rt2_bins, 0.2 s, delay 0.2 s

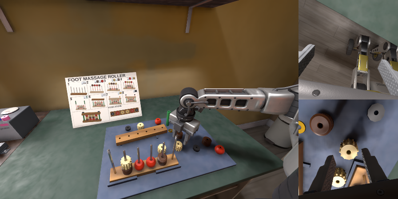R 345 -325 816, 0 0 -100, -97 -26 0, 46. L 289 281 1016, 0 0 -100, 0 -100 0, 110. Base. Camera 119 -43 1215, 76 -41 -51, -48 -88 0

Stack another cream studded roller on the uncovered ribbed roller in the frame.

0 128 129 109 128 128 128 142 128 128 128 128 128 128 0 128 128 128
